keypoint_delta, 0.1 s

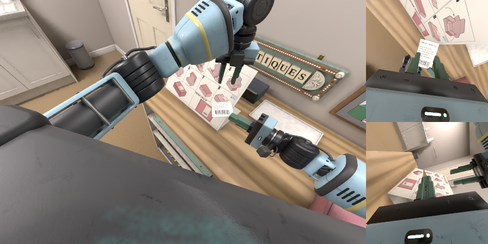R 178 393 303, -74 7 67, 1 -99 11, 0. L 153 308 404, -1 100 -1, 99 1 -11, 34. Base. Head 18 54. Camera 576, 0 81 59, 100 0 0

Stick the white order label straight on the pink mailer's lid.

R500500500 L500500500 B498495489
